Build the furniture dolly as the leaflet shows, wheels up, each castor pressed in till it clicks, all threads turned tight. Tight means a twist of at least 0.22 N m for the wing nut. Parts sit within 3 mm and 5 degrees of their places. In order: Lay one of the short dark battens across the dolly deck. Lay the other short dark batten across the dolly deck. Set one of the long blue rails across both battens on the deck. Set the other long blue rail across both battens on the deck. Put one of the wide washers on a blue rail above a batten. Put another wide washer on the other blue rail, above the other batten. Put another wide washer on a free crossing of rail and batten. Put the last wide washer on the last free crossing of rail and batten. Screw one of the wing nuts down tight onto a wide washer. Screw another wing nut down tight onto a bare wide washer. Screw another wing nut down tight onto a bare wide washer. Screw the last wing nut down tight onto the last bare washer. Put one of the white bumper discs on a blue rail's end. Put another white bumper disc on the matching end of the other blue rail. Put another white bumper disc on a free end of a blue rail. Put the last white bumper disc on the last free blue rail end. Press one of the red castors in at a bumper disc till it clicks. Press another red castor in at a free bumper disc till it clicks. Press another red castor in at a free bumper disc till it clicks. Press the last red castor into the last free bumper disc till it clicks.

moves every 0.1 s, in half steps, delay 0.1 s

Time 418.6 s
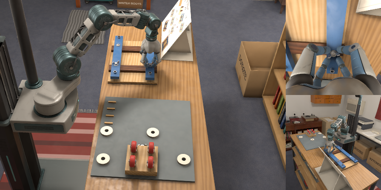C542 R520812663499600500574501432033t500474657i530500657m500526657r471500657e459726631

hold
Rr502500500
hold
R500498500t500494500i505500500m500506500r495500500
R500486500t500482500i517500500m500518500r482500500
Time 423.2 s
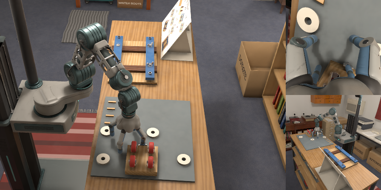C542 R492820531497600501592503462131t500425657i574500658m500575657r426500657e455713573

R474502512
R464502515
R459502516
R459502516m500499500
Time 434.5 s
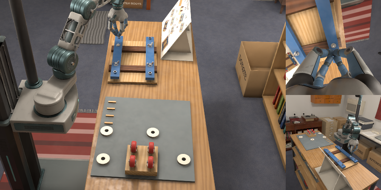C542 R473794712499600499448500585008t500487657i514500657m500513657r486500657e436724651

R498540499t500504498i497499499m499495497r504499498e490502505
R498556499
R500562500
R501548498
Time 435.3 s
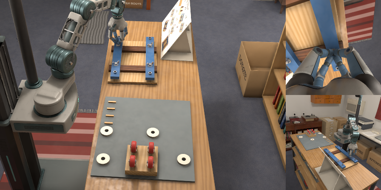C542 R473809711500600500449500586006t500487657i514500657m500512657r486500657e436726653

R497506501500524500500
R499506502500548500500
R499506502500572500500
R499506502500590500500i496499498m499499499r504499498
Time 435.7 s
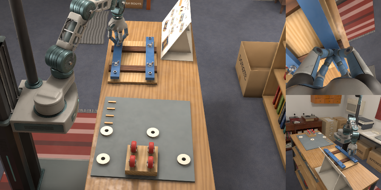C542 R473809711500600500480500598006t500487657i514500657m500512656r486500657e435726653

R499506502500600500500i496499498m499499499r504499498
R499506502500604500500i496499498r505499498
R501506503500602500500i496499498m499499500r505499498e488510507
R501506503500596500500i496499498m499499500r505499498
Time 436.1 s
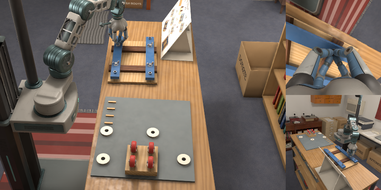C542 R473809711500600500551500586006t500487657i514500657m500512656r486500657e433727654

R501506503500584500500i496499498m499499500r504499498
R501506503500562500500i496498499m499499500r505498498
R501506503500538500500i496498499m499499500r505498498
R501506503500518500500i496498498m499499500r505498498
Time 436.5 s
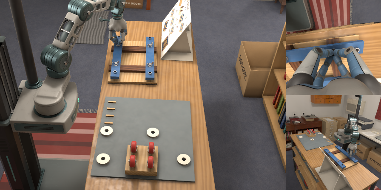C542 R473809711500600500584500554006t500487657i514500657m500512656r486500657e432728654

Rt500504498i496498498m499500500r505498498
R501506503500502500500i497498498m499500500r505498498
Ri497498498m499500500r505498498
Rt500503498i497499499m499500500r504499498
R501504503t500501500i499500500r501500500
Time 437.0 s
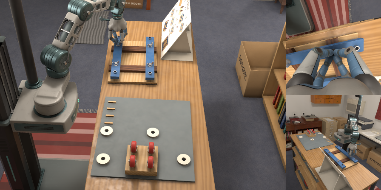C542 R473809711500600500586500551007t500486657i514500657m500512656r485500658e432728654

Rt500499500i501500500m500501500r499500500
Rt500497500i503500500m500503500r497500500
Rt500495500i505500500m500506500r495500500
R502502501t500483500i517500500m500518501r484500500
Rt500486500i517500500m500520501r486500500
Ri510500500m500512501r491500500
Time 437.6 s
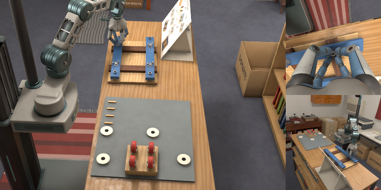C542 R473809711500600500586500551035t500473657i527500657m500526657r473500658e433728654

R500502500t500498500i502500500m500503500
Rm500499500
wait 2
R501502498t500491500i509500500m500509500r491500500
R502500494
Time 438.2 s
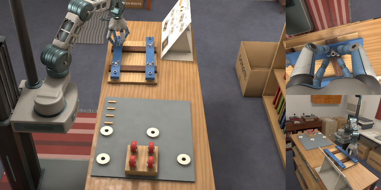C542 R473809711500600500586500551044t500468657i531500657m500531657r469500658e433728654

R504500490
R506500490
R506500490
R506500490
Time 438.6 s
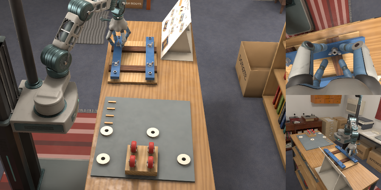C542 R474809709500600500586500551058t500462657i538500657m500539657r462500658e433727653

R504502490
R507502493
R528502497500494500500
R550502496500488500500
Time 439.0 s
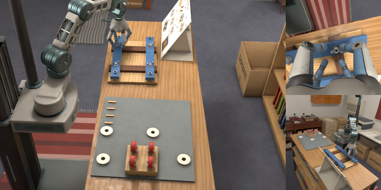C542 R477809708500600500585500553058t500462657i539500657m500539657r461500658e435727653

R553504484500486500500
R541504469500484500500i498500500
R512502458500484500500i496500500
R487502456500484500500
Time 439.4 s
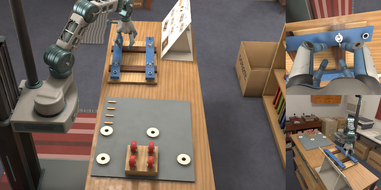C542 R485809703500600500578500562058t500462657i542500658m500539657r461500658e439727650

R464502470500484500500i494500499
R452502486500484500500i495500499
R450502511500484500500
R462502533500484500500e477506518
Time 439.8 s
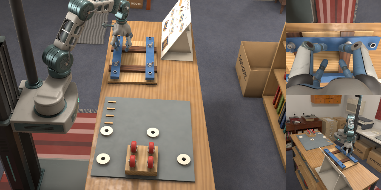C542 R477809700500600501571500571058t500462657i533500656m500539657r461500658e433722647

R487504546497484501500i504500501
R510504551497484501500i506500501
R536504544500484500500i507500502
R554502530503484499500i508500502
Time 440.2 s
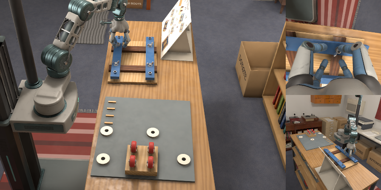C542 R478809709499600499561501579058t500462657i537500657m500539657r461500658e436728654

R558502506503486499500
R551504483500486500500
R528502463500486500500
R503502454501486498500i495500499
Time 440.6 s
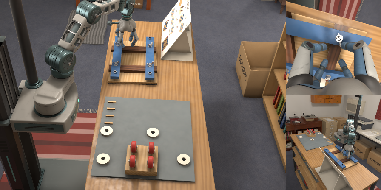C542 R487809708499600500552501585058t500462657i544500659m500539657r461500658e442731653

R476502459501484498500i494500499
R458502469500484500500i493500499
R450502492499484502500i497500499
R453502518499484502500
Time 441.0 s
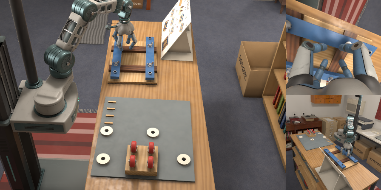C542 R481809701500600501543500590058t500462657i535500657m500539657r461500658e437724648

R471504541498482499500
R493504552498484499500i505500501
R519504552500484500500i506500502
R539504546502484501500i507500502
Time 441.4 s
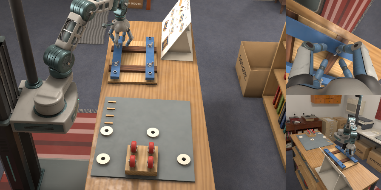C542 R478809711500600499531501595058t500462657i537500657m500539657r461500658e438729654

R550504525502486501500
R552502500500486500500
R538502474501486498500i497500500
R519502460501486498500i495500499e496476476
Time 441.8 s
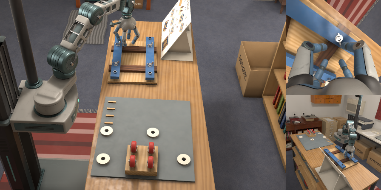C542 R487809713499600500520501598058t500462657i544500659m500539657r461500658e445734656

R494502454500484500500i494500499e478464472
R472502458500484500500i494500499
R456502476500484500500i497500499
R448502500500484500500
